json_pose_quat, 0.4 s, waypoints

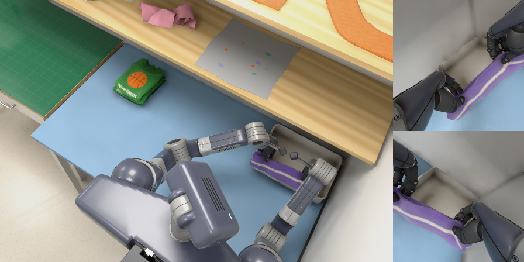R 568 -205 946, -18 4 -98, 98 3 -18, 2, tips 19 43 122, 25 60 125, 3 60 125, -13 53 122, -27 55 109. L 556 -45 945, -20 -16 -97, -97 13 18, 5, tips 17 -40 124, 21 -61 126, 4 -60 126, -13 -53 122, -28 -54 109. Base. Camera -182 -133 2224, 45 26 -86, 58 -82 6
{"right": {"position": [0.568, -0.205, 0.946], "rotation": [0.080, -0.695, -0.712, 0.049], "gripper": 0.002, "thumb": [0.019, 0.043, 0.122], "index": [0.025, 0.060, 0.125], "middle": [0.003, 0.060, 0.125], "ring": [-0.013, 0.053, 0.122], "little": [-0.027, 0.055, 0.109]}, "left": {"position": [0.556, -0.045, 0.945], "rotation": [0.130, 0.659, -0.741, -0.007], "gripper": 0.005, "thumb": [0.017, -0.040, 0.124], "index": [0.021, -0.061, 0.126], "middle": [0.004, -0.060, 0.126], "ring": [-0.013, -0.053, 0.122], "little": [-0.028, -0.054, 0.109]}, "base": [0.000, 0.000, 0.000]}

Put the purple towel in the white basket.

{"right": {"position": [0.603, -0.221, 0.946], "rotation": [0.064, -0.701, -0.709, 0.048], "gripper": 0.000, "thumb": [0.020, 0.071, 0.107], "index": [0.020, 0.040, 0.117], "middle": [0.004, 0.049, 0.120], "ring": [-0.013, 0.053, 0.121]}, "left": {"position": [0.592, -0.060, 0.946], "rotation": [0.128, 0.658, -0.742, 0.003], "gripper": 0.000, "thumb": [0.017, -0.056, 0.117], "index": [0.020, -0.047, 0.121], "middle": [0.004, -0.052, 0.123], "ring": [-0.012, -0.053, 0.121], "little": [-0.028, -0.055, 0.109]}}
